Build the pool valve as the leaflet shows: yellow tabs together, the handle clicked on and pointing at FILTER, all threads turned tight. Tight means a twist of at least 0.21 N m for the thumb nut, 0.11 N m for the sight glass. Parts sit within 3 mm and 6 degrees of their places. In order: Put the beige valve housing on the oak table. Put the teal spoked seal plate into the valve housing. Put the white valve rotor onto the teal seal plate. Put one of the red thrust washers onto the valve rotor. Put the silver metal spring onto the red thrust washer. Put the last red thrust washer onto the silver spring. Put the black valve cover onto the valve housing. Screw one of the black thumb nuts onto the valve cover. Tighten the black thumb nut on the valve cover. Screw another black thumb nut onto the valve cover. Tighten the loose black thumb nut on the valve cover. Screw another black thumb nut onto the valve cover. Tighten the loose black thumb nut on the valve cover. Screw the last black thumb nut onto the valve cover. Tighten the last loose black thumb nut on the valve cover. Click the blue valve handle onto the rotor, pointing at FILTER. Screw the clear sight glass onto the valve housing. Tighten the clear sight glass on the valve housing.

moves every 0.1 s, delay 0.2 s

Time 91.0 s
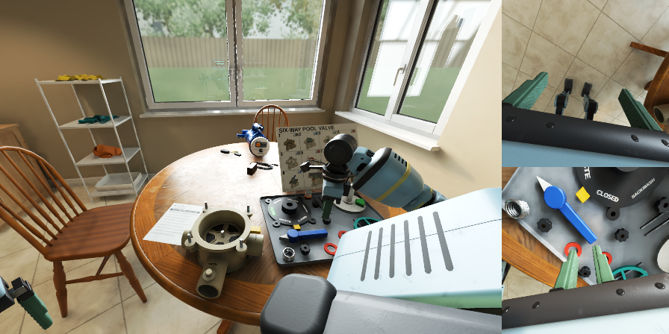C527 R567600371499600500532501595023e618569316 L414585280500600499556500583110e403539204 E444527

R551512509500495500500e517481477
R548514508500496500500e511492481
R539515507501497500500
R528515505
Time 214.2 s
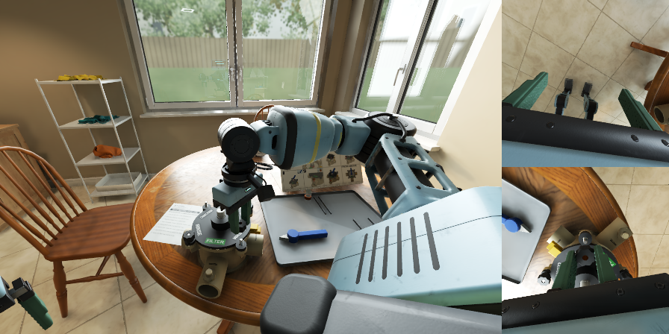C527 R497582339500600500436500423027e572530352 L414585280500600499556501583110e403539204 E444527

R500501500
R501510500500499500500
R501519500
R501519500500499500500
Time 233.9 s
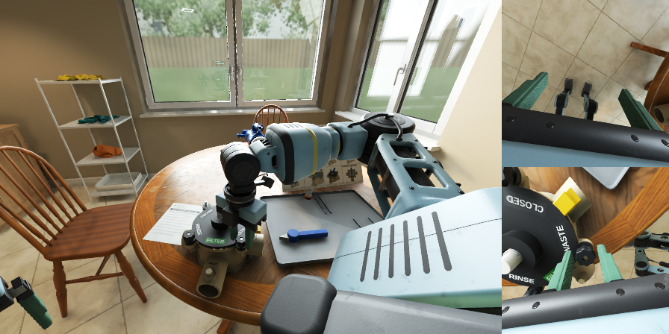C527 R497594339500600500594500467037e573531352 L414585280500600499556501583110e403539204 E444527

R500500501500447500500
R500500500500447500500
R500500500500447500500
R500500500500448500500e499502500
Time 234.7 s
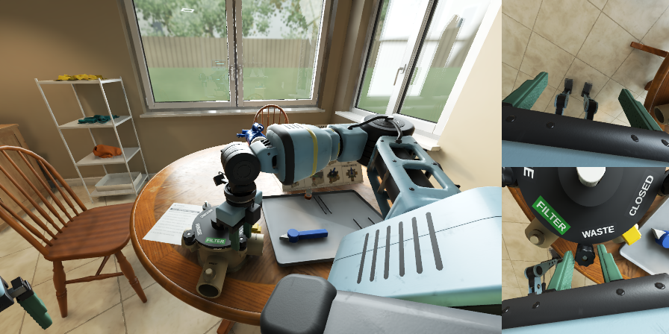C527 R497593339500600500533500594037e573531352 L414585280500600499556501583110e403538204 E444527

R500500500500448500500
R500501500500447500500
R500500500500447500500
R500500500500448500500e499502500
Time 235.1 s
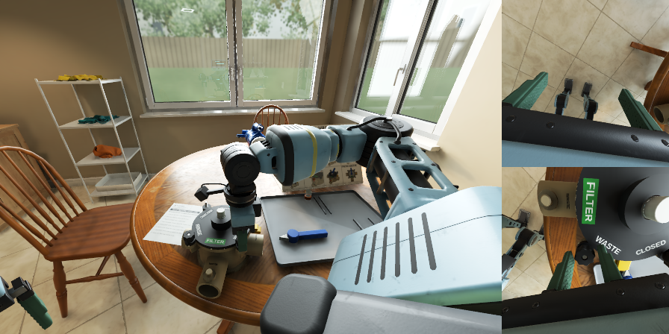C527 R497594339500600500466500594037e573532352 L414585280500600499557501583110e403539204 E444527

R500500500500448500500
R500500500500447500500
R500500500500447500500
R500500500500447500500e500504501
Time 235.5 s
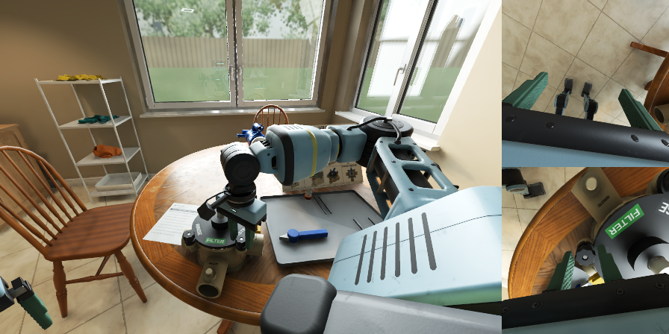C527 R497594339500600500406501533037e573532352 L414585280500600499556501583110e403539204 E444527

R500500500500448500500
R500500500500451500500
R500500500500469500500
R500500500500489501500
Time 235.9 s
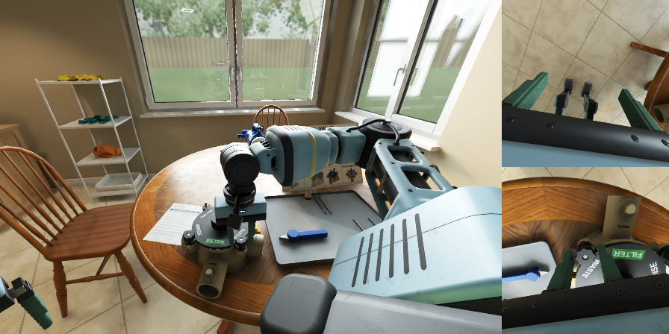C527 R497594339501600500409501458037e573533352 L414585280500600499556501583110e403539204 E444527

hold
hold
R500500500500500500463
hold
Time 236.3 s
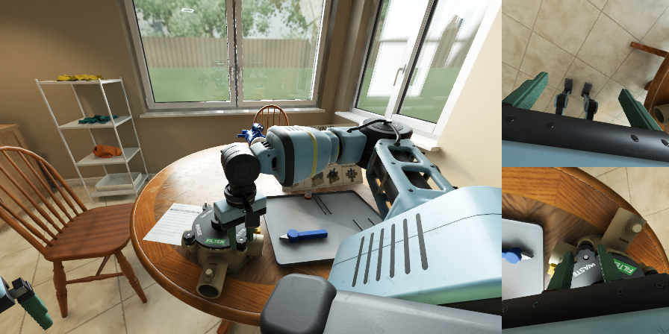C527 R497594339500600500414500449037e573533352 L414585280500600499556501583110e403539204 E444527

hold
hold
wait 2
R500500500500504499500
R500500500500522499500
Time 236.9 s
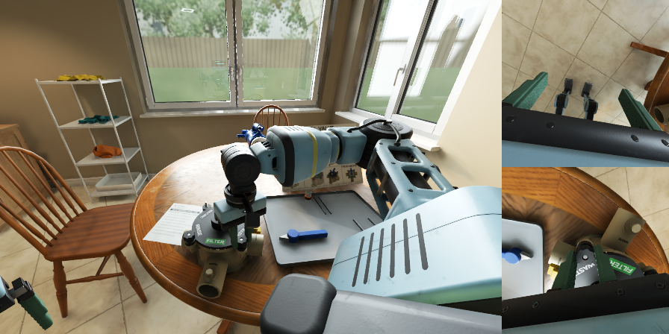C527 R497594339500600500414500449028e573533352 L414585280500600499556501583110e403539204 E444527

R500500500500541500500
R500500500500551499500
R500500500500552499500e499502501
R500500500500552500500
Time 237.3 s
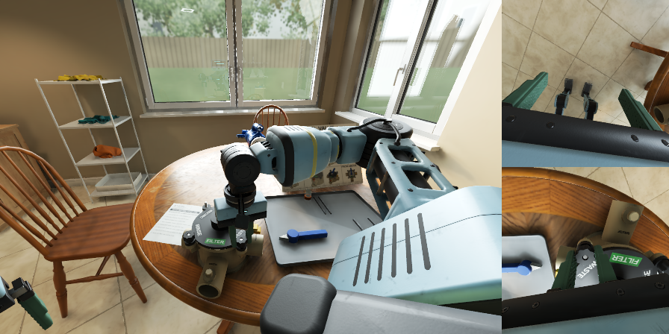C527 R497594339500600500401500488028e573532352 L414585280500600499556501583110e403539204 E444527

R500500500500552500500
R500500500500553500500
R500500500500553500500
R500500500500552500500
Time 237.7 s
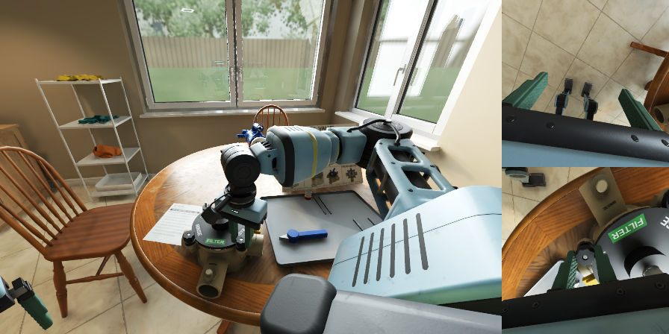C527 R497594339500600500428500569028e573533352 L414585280500600499556501583110e403539204 E444527

R499500500499552500500e499500500
R499500500499552500500
R499500500500552500500
R499500501500553500500
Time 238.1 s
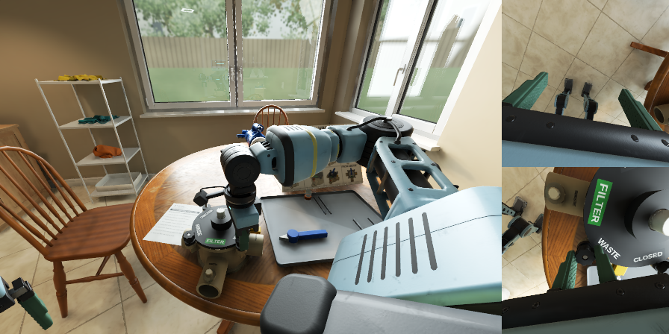C527 R497594339501600500497500600028e573532352 L414585280500600499556501583110e403539204 E444527

R499500501500553501500e500501500
R499500501500552501500
R499500501500553501500
R499500501500553501500
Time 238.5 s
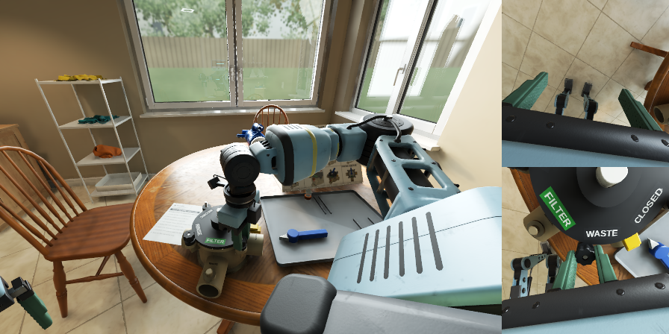C527 R497594339501600500561499579028e572532352 L414585280500600499556501583110e403539205 E444527

R499500501500553501500e502502500
R500500501500554501500
R500500500500550500500
R500500500500532500500
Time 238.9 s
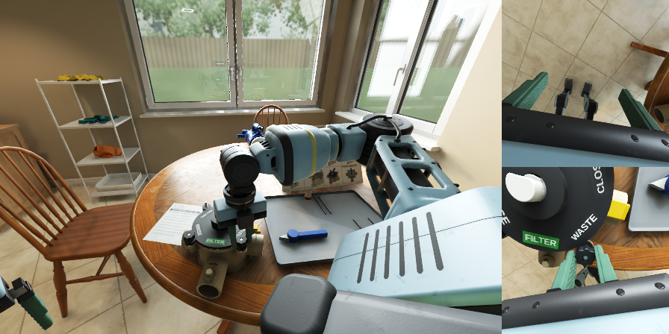C527 R497594339500600500600500504028e573531352 L414585280500600499556501583110e403539204 E444527

hold
hold
R500500500500502500500
R500500500500502500518
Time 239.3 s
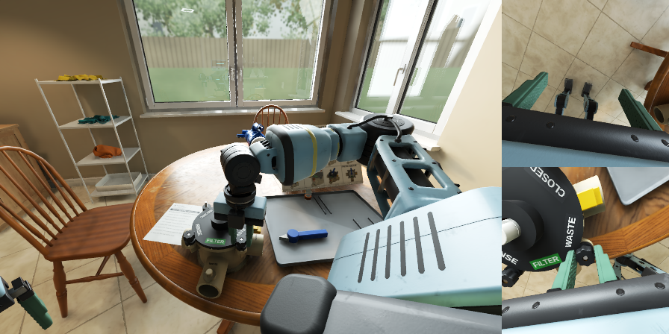C527 R497594339500600500597500478028e573531352 L414585280500600499556501583110e403539204 E444527

hold
hold
hold
R500498500
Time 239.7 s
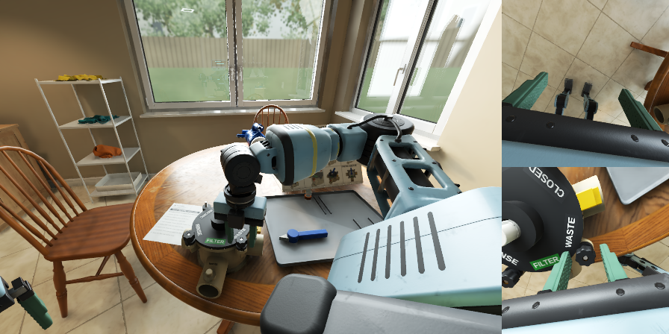C527 R497594339500600500597500476046e573531352 L414585280500600499556501583110e403539204 E444527

R501486500
R506475501
R524479505500498500500
R543491509500497500500
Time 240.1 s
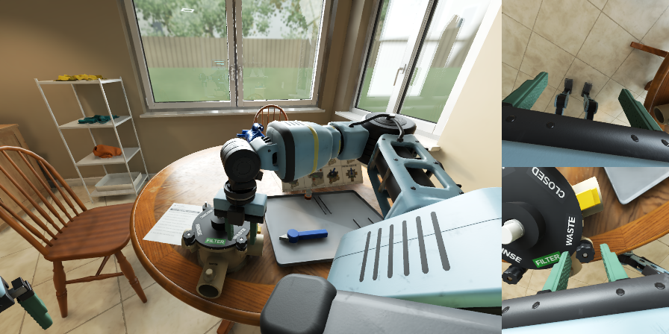C527 R499587340500600500597500476046e574530351 L414585280500600499556501583110e403539204 E444527

R553504510500495500500
R554512510500493500500
R553517510500492499500e544554470
R552520511500491499500e540548464
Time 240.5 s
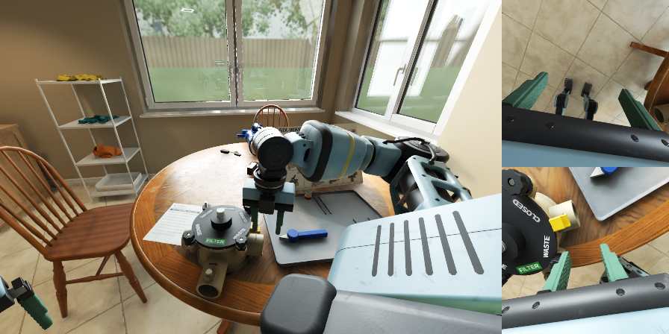C527 R521589344499600500599501485046e594549344 L414585280500600499557501583110e403539204 E444527

R553522511500490499500e538537459
R553522510500490499500e537522456
R553521510501490499500e538508453
R553521510501490499500e537495452
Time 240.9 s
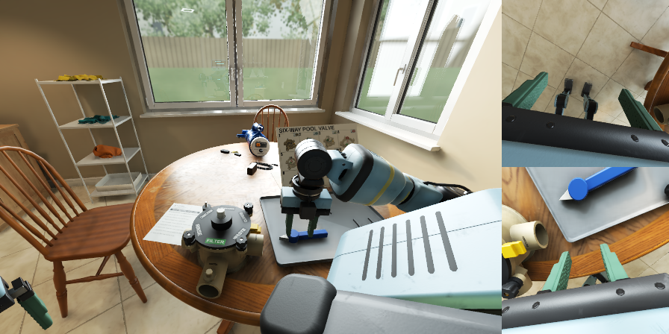C527 R540597347499600499600501497046e611565326 L414585280500600499557501583110e403539204 E444527

R553520511501490499500e531487455
R553519511501491499500e524490458
R553517511500493499500
R551514510500495499500
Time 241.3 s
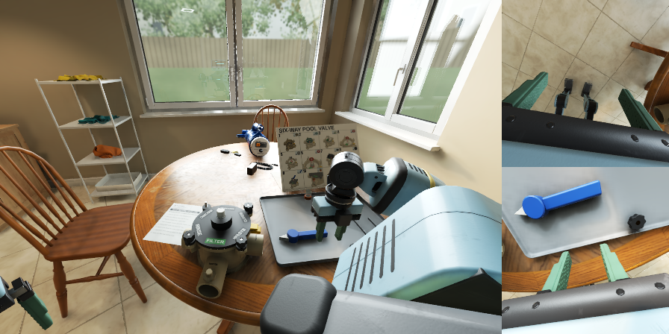C527 R563606352500600500599500512046e625563306 L414585280500600499556500583110e403539204 E444527

R542509508
R531505506
R516502503
R505501501
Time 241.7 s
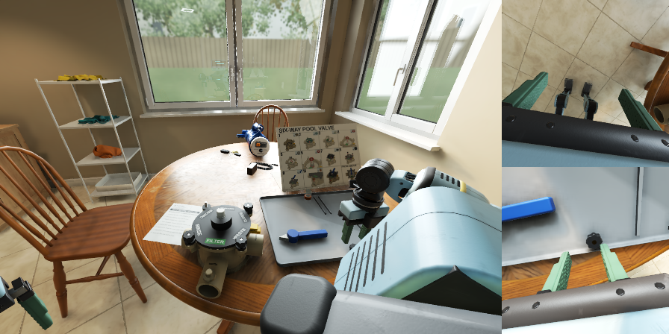C527 R581610355500600500599500516046e629564295 L414585280500600499556501583110e403539204 E444527

hold
hold
R499512500500499500500
R499523500
R499526500
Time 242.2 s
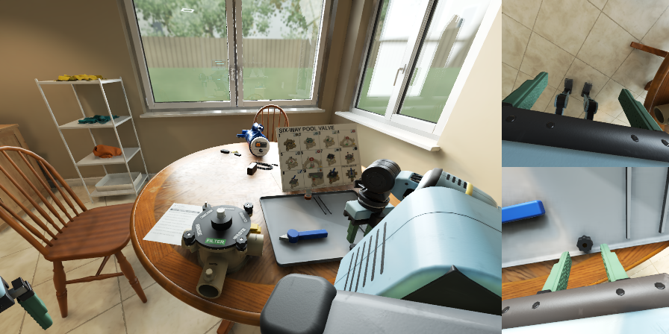C527 R583611355500600500599500516046e629564294 L414585280500600499556501583110e403539204 E444527

R499523500
R500513500
R500504500
hold
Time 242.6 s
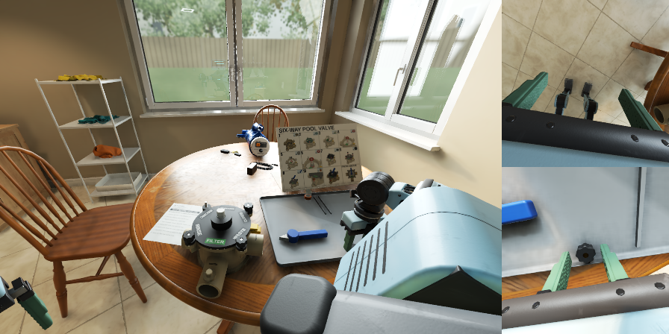C527 R582621355500600500599500517046e628566293 L414585280500600499556501583110e403539204 E444527

hold
R500500500500500500460
R500500500500500500460
R500500500500500500460
R500500500500500500471
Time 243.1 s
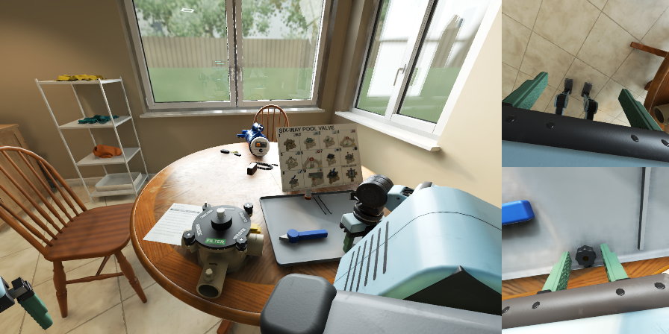C527 R582621355500600500599500517029e628566293 L414585280500600499556501583110e403539204 E444527

hold
hold
R499492500
R498479500
R488470502500496500500
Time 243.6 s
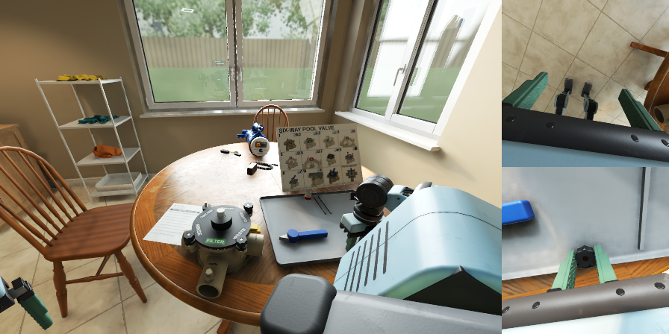C527 R582620355500600500599500517028e628566293 L414585280500600499556501583110e403539204 E444527

R473467505500489500500
R460469507500481500500
R454473508500472500500
R454478508500466500500
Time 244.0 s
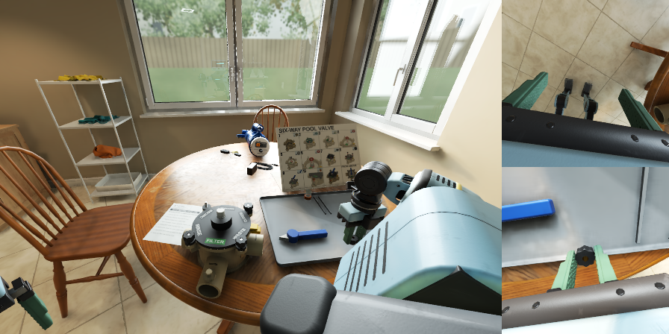C527 R575608357500600500596500528028e626563303 L414585280500600499556501583110e403539205 E444527

R457482507500463500500e481485539
R461484507500462500500
R464486507500462500500
R465488506500463500500
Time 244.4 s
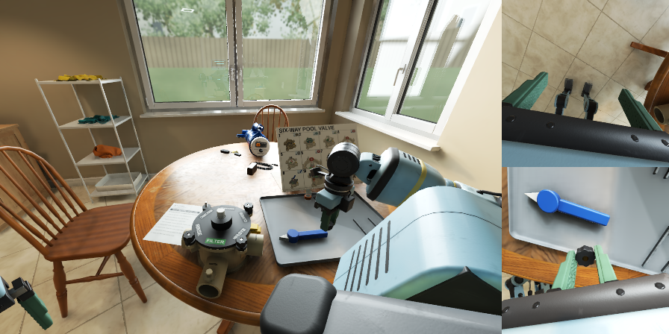C527 R555599360500600500570499571028e618557320 L414585280500600499556501583110e403539204 E444527

R467490506500463500500
R468490506500462500500
R469490506500462500500
R469491505500462500500
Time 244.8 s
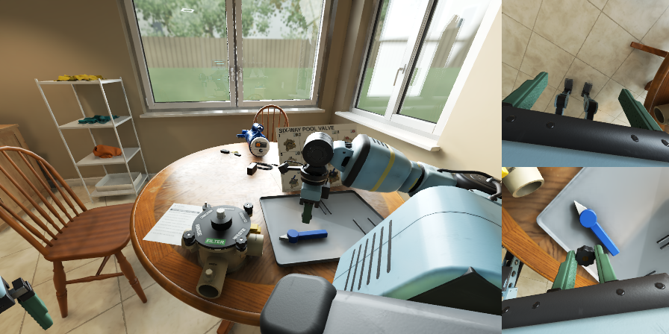C527 R541594363500600500521500598028e608553333 L414585280500600499556501583110e403539204 E444527

R469491505501461501500
R469491506501461501500
R470492506500462500500
R469492505500462500500
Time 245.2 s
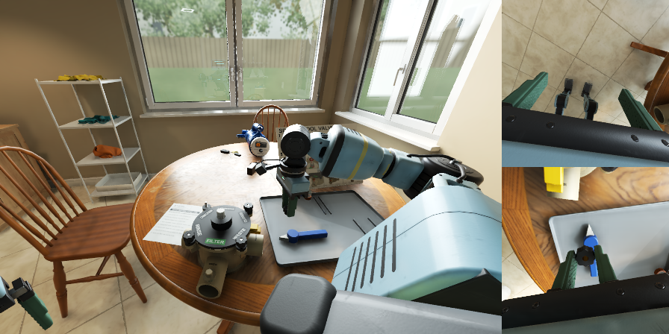C527 R527590366500600501464499593028e598548341 L414585280500600499556501583110e403539204 E444527

R469492505501462500500
R468492506501462500500
R466492506500462500500e470489514
R465492506500462500500e467490513
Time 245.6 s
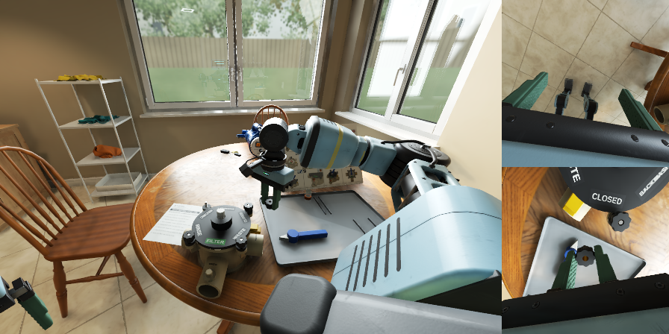C527 R514587368500600500419500559028e586542348 L414585280500600499556501583110e403539204 E444527

R463492506500462500500e465492512
R459492507501462501500e462489510
R455493508501462500500e456489509
R452491509501465500500
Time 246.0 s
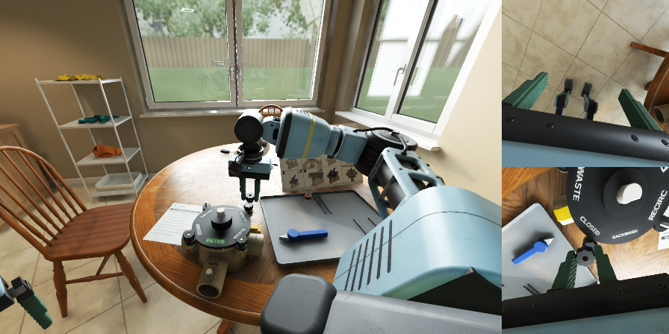C527 R496583371500600500400500498028e570538354 L414585280500600499556501583110e403539204 E444527

R448492509500470500500
R451496509500478500500
R460502507501488500500
R474504505501495501500
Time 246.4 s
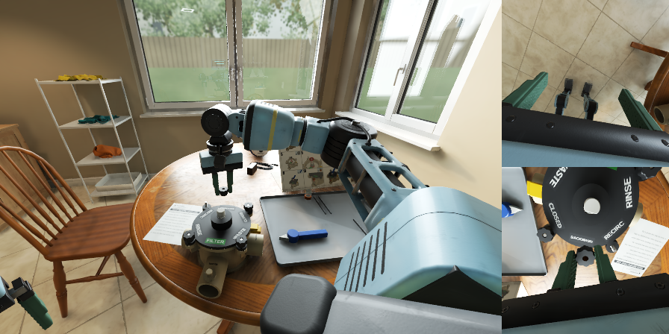C527 R477580375500600500409500458028e548533355 L414585280500600499556501583110e403539204 E444527

R489502503
hold
hold
R500500500500500500500
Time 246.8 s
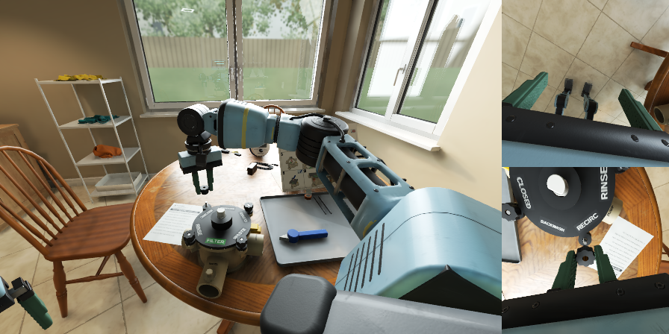C527 R468581377500600500413500451028e542532355 L414585280500600499556501583110e403539204 E444527

R500506500
R501516500499499500500
R501521500499498499500
R501519500
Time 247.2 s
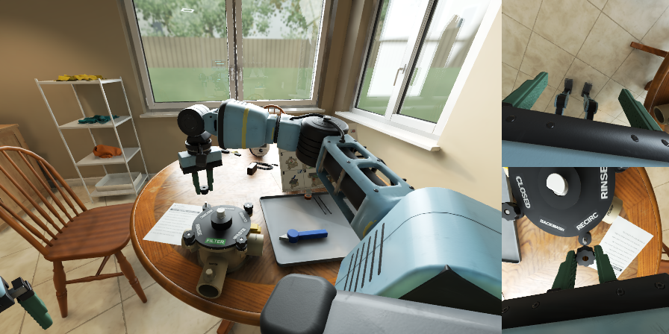C527 R468584377500600500413500451028e542533355 L414585280500600499557501583110e403539205 E444527

R500514500
R500511500
R500510500
R500511500
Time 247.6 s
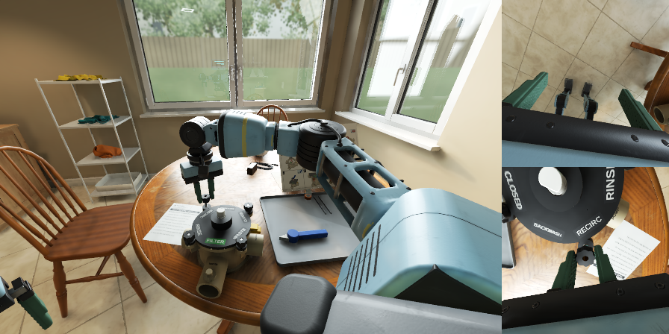C527 R468591377501600499414500450028e542535355 L414585280500600499556501583110e403539204 E444527

R500508500500512500500e502506501
R500504500500532500500e501505501
R500502500500547500500e501501499
R500502500500553500500
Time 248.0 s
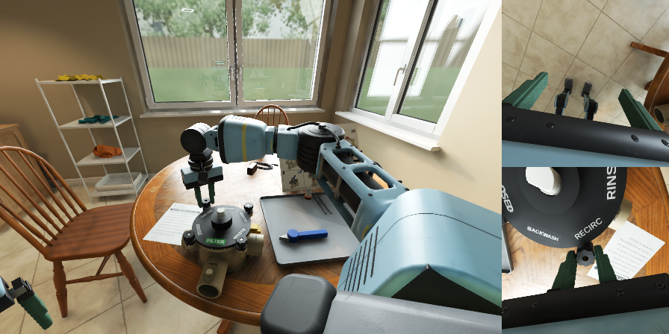C527 R468594377500600500405500469028e542537356 L414585280500600499556501583110e403539204 E444527

R500502500500554500500
R500502500500553500500
R500502500500553500500e501500500
R500502500500553500500
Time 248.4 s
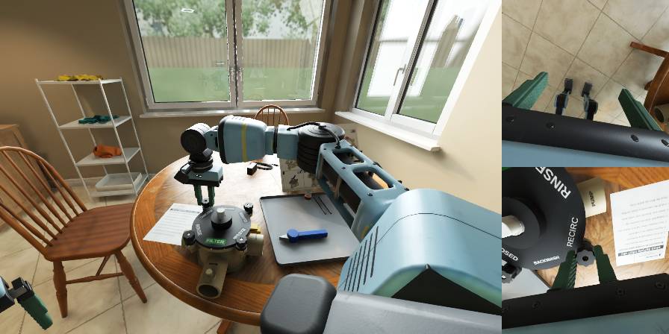C527 R468594377500600500411500545028e542536356 L414585280500600499556501583110e403539205 E444527

R500502500500553500500
R500502500500553500500e499502501
R500502500499553500500
R500502500499554500500
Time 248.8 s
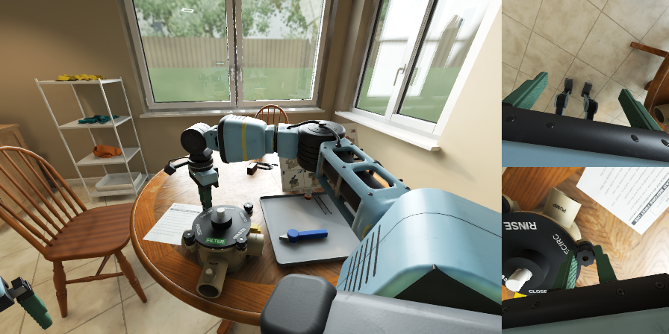C527 R468594377500600500468500595028e542536356 L414585280500600499556501583110e403539205 E444527

R500502501500554500500
R500502501499554500500
R500502501499553500500e500501500
R500502501499553500500
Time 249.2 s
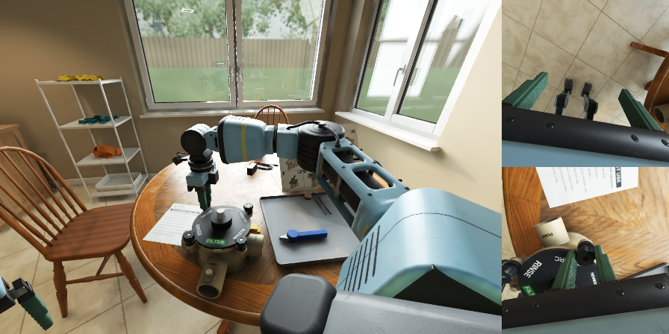C527 R468594377500600500537500593028e541535356 L414586280500600499556501583110e403539205 E444527

R501502501499554500500
R501502501499553500500
R501502501499553500500e501500500
R501502501499554500500
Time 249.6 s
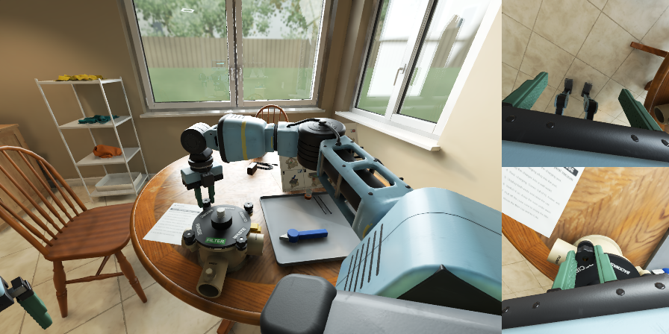C527 R468593377500600500592500540028e542533355 L414585280500600499556501583110e403539205 E444527

R501502500499554500500
R501502500500553500500e502500500
R501502500500553500500
R501502500499553500500
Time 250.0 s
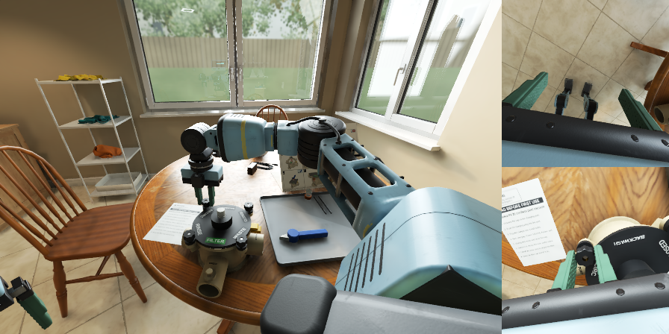C527 R468593377500600500589500454028e542533355 L414585280500600499556501583110e403539204 E444527

R501502500500554500500
R501502500500553500500e502500500
R501502500499542500500
R501502500500521500500
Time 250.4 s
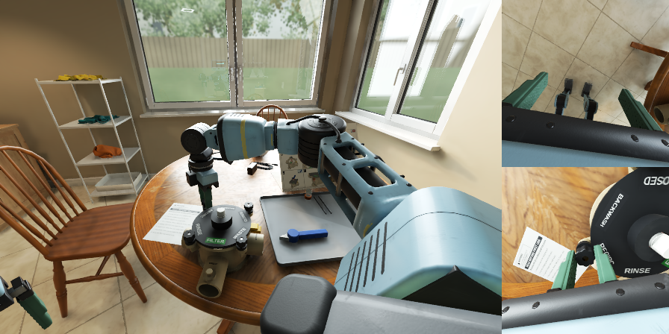C527 R468594377500600500540500408028e542532355 L414585280500600499556501583110e403539205 E444527

hold
hold
R501502500500500500510
R501502500500500500509
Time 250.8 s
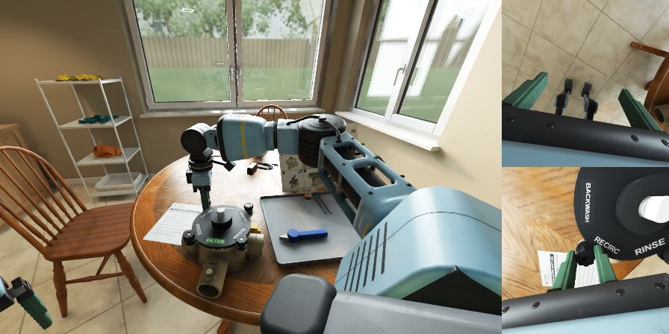C527 R468594377500600500513500401028e542532355 L414585280500600499556501583110e403539204 E444527

hold
hold
R500499500500497500500
R500500500500478500500
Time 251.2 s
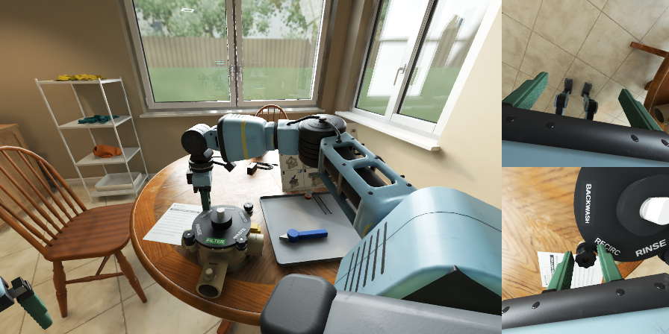C527 R468594377500600500513500401037e542532355 L414585280500600499556501583110e403539204 E444527

R500500500500457500500
R500500500500447500500e499504501
R500500500500445500500
R500500500500445500500
